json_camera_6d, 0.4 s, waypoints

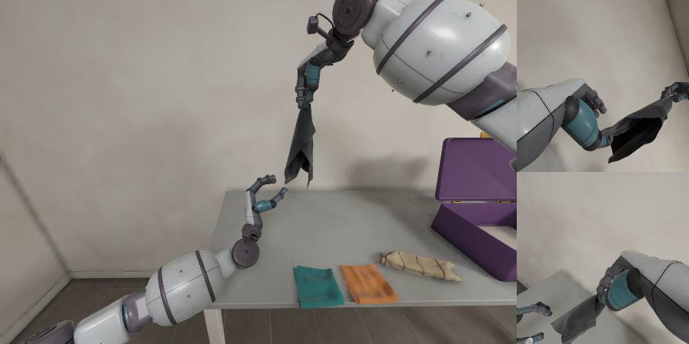R 147 -217 589, -5 83 56, -24 -56 80, 0, tips 21 54 151, 30 66 154, 6 64 153. L 66 49 668, 80 -54 25, 57 56 -60, 44, tips 21 -26 153, 30 -90 155, 6 -90 155. Base. Head 0 24. Camera 1391, 0 -91 -41
{"right": {"position": [0.147, -0.217, 0.589], "rotation": [-0.970, 0.090, -0.226, -0.237, -0.555, 0.797], "gripper": 0.000, "thumb": [0.021, 0.054, 0.151], "index": [0.030, 0.066, 0.154], "middle": [0.006, 0.064, 0.153]}, "left": {"position": [0.066, 0.049, 0.668], "rotation": [-0.183, -0.625, -0.759, 0.567, 0.563, -0.601], "gripper": 0.044, "thumb": [0.021, -0.026, 0.153], "index": [0.030, -0.090, 0.155], "middle": [0.006, -0.090, 0.155]}, "base": [0.000, 0.000, 0.000], "head": [0.000, 0.420]}

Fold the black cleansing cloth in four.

{"right": {"position": [0.147, -0.217, 0.589], "rotation": [-0.970, 0.090, -0.227, -0.238, -0.555, 0.797], "gripper": 0.000, "thumb": [0.024, 0.073, 0.143], "index": [0.029, 0.052, 0.148], "middle": [0.007, 0.058, 0.150]}, "left": {"position": [0.066, 0.049, 0.668], "rotation": [-0.184, -0.626, -0.758, 0.566, 0.563, -0.602], "gripper": 0.044, "thumb": [0.021, -0.026, 0.154], "index": [0.030, -0.090, 0.155], "middle": [0.006, -0.090, 0.155]}, "base": [0.000, 0.000, 0.000], "head": [-0.001, 0.421]}
